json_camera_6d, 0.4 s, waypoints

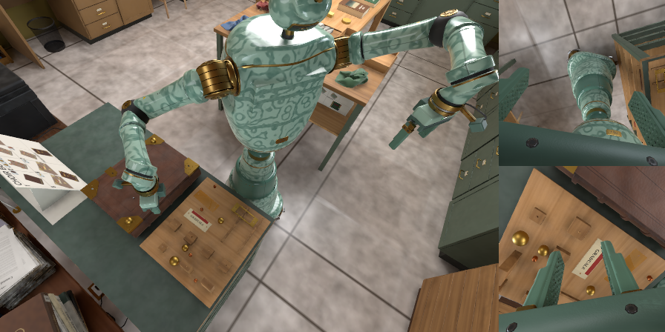R -320 132 840, -10 54 83, -20 -83 52, 42. L 458 -79 695, -9 54 83, -91 31 -29, 110. Base. Camera 1008, 8 -54 -84
{"right": {"position": [-0.320, 0.132, 0.840], "rotation": [-0.976, 0.114, -0.186, -0.196, -0.831, 0.520], "gripper": 0.042}, "left": {"position": [0.458, -0.079, 0.695], "rotation": [0.415, 0.780, -0.467, -0.906, 0.307, -0.293], "gripper": 0.110}, "base": [0.000, 0.000, 0.000]}

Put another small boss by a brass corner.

{"right": {"position": [-0.230, 0.149, 0.894], "rotation": [-0.809, 0.451, -0.377, -0.582, -0.708, 0.400], "gripper": 0.042}, "left": {"position": [0.458, -0.078, 0.694], "rotation": [0.415, 0.783, -0.463, -0.906, 0.308, -0.291], "gripper": 0.110}, "base": [0.000, 0.000, 0.001]}
